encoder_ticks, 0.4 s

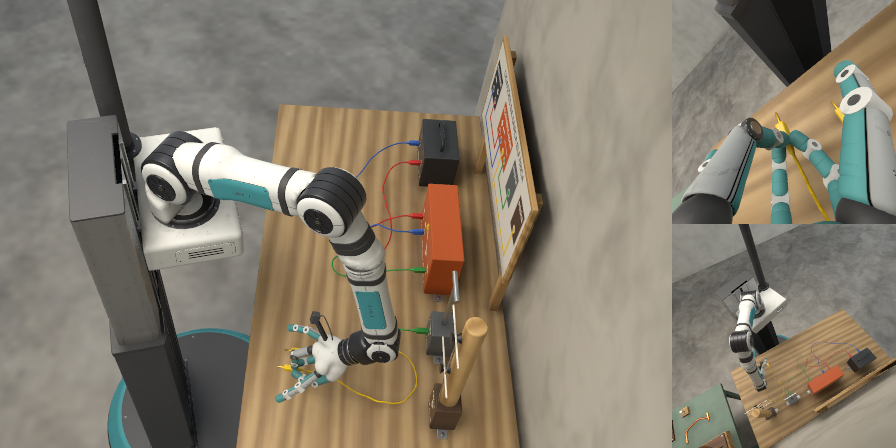R joints 42 67 98 -18 63 -6, 244 -259 76, -71 26 -66, 62 -22 -75, 3, tips 0 -3 137, 89 -29 145, 12 6 142, -12 5 142, -89 -29 145. Torso joints 874. Base. Camera 85 -1006 1600, 18 59 -79, 97 -24 5
2523,2813,3159,1838,2766,1979,3,0,-3,137,89,-29,145,12,6,142,-12,5,142,-89,-29,145,874,0,0,2048

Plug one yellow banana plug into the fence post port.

2535,2795,3171,1856,2762,1978,0,0,-2,136,90,-29,145,0,3,136,1,1,136,-89,-29,145,874,0,0,2048
